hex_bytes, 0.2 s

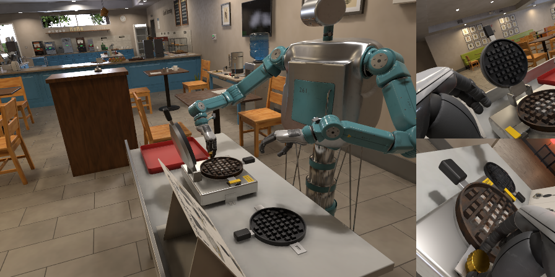R -21 547 1246, 0 100 1, 39 1 -92, 17, tips 16 25 124, 17 70 126, 7 45 63. L 209 433 971, -43 81 40, 90 42 13, 56, tips 15 -11 125, 21 -82 126, 4 -83 125. Base. Camera 652, -2 35 93, 100 6 0

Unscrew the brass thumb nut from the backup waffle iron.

8048017FF7FF7F6D00D067FF7EF7FF8008008008007F98388008008008008008006A1800800800800800800800800800800800800
